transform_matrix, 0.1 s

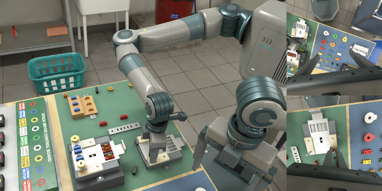R 597 -168 52, 0 0 -100, 66 75 0, 15. L 682 93 294, 0 0 -100, 0 100 0, 128. Base. Camera 1069 154 845, -58 -48 -66, -67 74 5
right matrix: -0.747 0.665 0.001 0.597 0.665 0.747 0.000 -0.168 -0.001 0.000 -1.000 0.052; gripper: 0.015
left matrix: -1.000 -0.002 -0.002 0.682 -0.002 1.000 0.001 0.093 0.002 0.001 -1.000 0.294; gripper: 0.128
base: 0.000 0.000 0.000

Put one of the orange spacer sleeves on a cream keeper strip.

right matrix: -0.747 0.665 -0.001 0.597 0.665 0.747 0.000 -0.168 0.000 0.000 -1.000 0.051; gripper: 0.035
